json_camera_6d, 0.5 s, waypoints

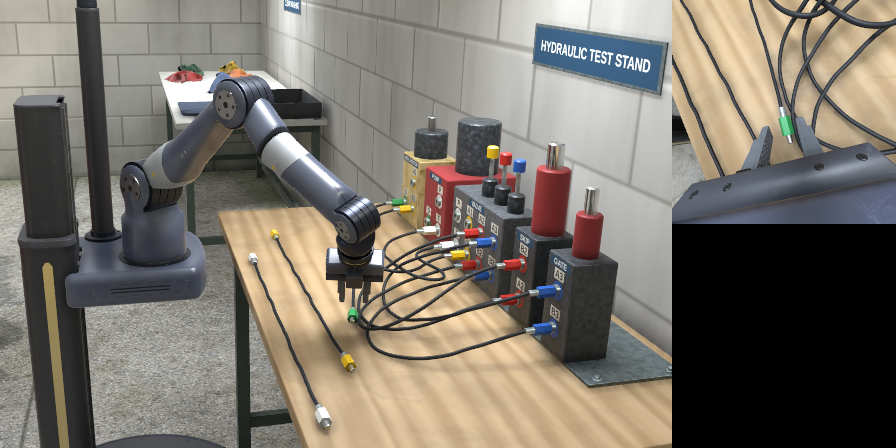R 36 145 1631, -1 68 73, 100 4 -3, 36. Base. Camera 694, 2 -95 -30
{"arm": {"position": [0.036, 0.145, 1.631], "rotation": [0.046, -0.732, 0.680, 0.999, 0.038, -0.027], "gripper": 0.036}, "base": [0.000, 0.000, 0.000]}

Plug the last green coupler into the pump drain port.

{"arm": {"position": [0.036, 0.151, 1.655], "rotation": [0.050, -0.733, 0.678, 0.999, 0.033, -0.038], "gripper": 0.033}, "base": [0.000, 0.000, 0.000]}
